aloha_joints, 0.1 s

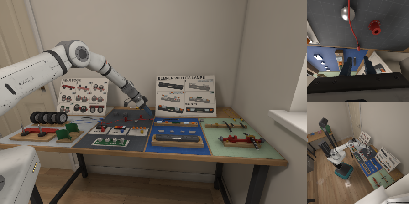R joints -37 63 65 -48 42 92, 728 372 58, 54 -21 -81, 36 93 0, 32. Torso joints 519. Base. Camera 366 -408 425, 42 85 -32, 89 -46 -4
[-0.653, 1.095, 1.136, -0.829, 0.739, 1.598, 0.29, 0.519, 0.000, 0.000, 0.000]

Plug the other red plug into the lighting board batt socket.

[-0.652, 1.128, 1.127, -0.850, 0.712, 1.611, 0.20, 0.519, 0.000, 0.000, 0.000]
